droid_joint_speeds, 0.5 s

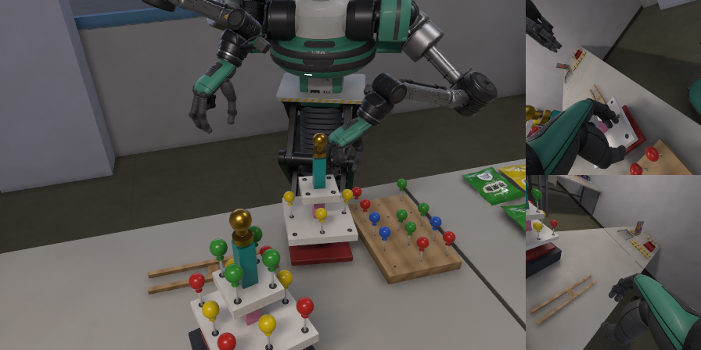R joints 132 44 -118 112 77 -88 111, 506 -188 323, 6 6 -100, 70 -71 0, 45, tips 15 17 125, 23 77 125, 7 77 125, -10 41 66, -22 39 59. L joints 40 47 -40 121 67 -74 -26, 427 97 170, 15 7 -99, -25 97 3, 40, tips 16 -19 125, 24 -75 126, 6 -74 126, -10 -42 61, -22 -40 56. Torso joints 291. Base. Camera 1322 111 754, -80 -20 -56, -21 98 -6

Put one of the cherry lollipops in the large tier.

[0.00, 0.00, 0.00, 0.01, 0.00, 0.00, 0.00, 0.53, 0.000, 0.000, 0.000, 0.000, 0.000, 0.000, 0.000, 0.000, 0.000, 0.000, 0.000, 0.000, 0.000, 0.000, 0.000, -0.16, 0.12, 0.12, -0.35, 0.22, 0.13, -0.16, 0.58, 0.000, 0.000, 0.000, 0.000, 0.000, 0.000, 0.000, 0.000, 0.000, 0.000, 0.000, 0.006, -0.001, 0.000, 0.005, 0.000, 0.000, 0.000, 0.000]
